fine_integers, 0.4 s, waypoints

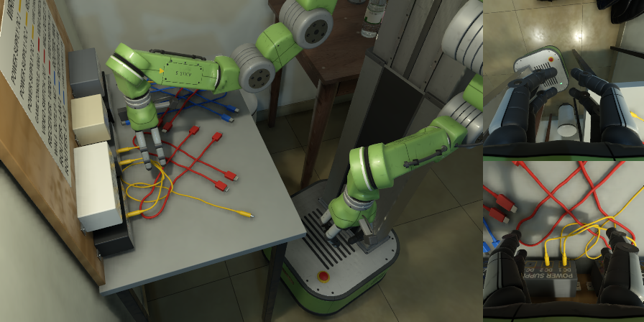R 542 -269 82, 0 0 -100, 24 97 0, 126, tips 18 -74 147, 18 74 147, -18 74 147, -18 -74 147. L 278 198 51, 0 0 -100, 94 -35 0, 20, tips 18 18 147, 18 -18 147, -18 -18 147, -18 18 147. Base. Camera 702 426 841, -34 -53 -78, -84 54 0
54184,-26877,8163,3767,31184,-50,12610,1836,-7376,14677,1842,7435,14670,-1842,7377,14690,-1842,-7376,14687,27805,19776,5054,25802,17825,-9,1970,1842,1809,14674,1842,-1761,14665,-1842,-1775,14673,-1842,1773,14656,0,0,0

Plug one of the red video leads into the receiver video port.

53326,-27123,7918,6632,30724,-51,10428,1836,-5896,14662,1842,5953,14664,-1842,5965,14671,-1842,-5964,14667,27812,19766,5054,25794,17818,-3,1982,1842,1747,14670,1842,-1833,14723,-1842,-1745,14707,-1842,1828,14704,0,4,1
